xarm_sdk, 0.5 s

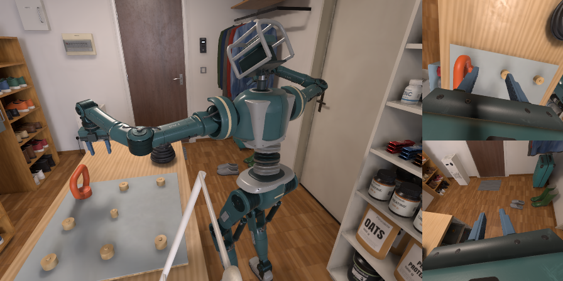R 444 -311 374, 82 1 -57, 0 -100 -1, 30. L 321 658 188, 11 -6 -99, -37 -93 2, 60. Base. Camera -662 685 632, 77 -48 -42, -53 -85 -1
right.set_servo_cartesian([443.7, -311.3, 373.7, -178.5, -55.4, -1.2])
right.set_gripper_position(229)
left.set_servo_cartesian([320.6, 658.0, 188.4, 178.9, -7.0, -21.3])
left.set_gripper_position(463)
base.move(0.0, 0.0, 0.0)

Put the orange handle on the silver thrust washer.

right.set_servo_cartesian([443.6, -311.3, 374.1, -178.6, -55.4, -1.2])
left.set_servo_cartesian([289.4, 761.4, 175.3, 179.9, 0.1, -20.0])
